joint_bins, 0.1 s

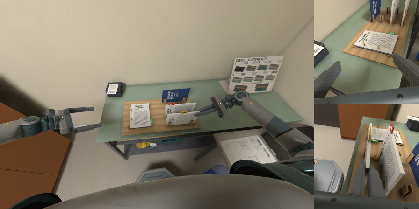R joints 6 57 -15 97 -64 74 -85, 468 -313 131, 3 87 -50, 100 -4 0, 8. L joints 81 79 -119 112 -18 19 -103, 513 309 166, 40 -75 -53, -88 -47 0, 128. Torso joints 821. Base. Head -8 53. Camera 127 -10 738, 60 -8 -80, -14 -99 0

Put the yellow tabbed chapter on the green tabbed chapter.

129 132 130 133 131 128 133 0 128 128 128 128 128 128 128 255 128 128 128 128 128 128
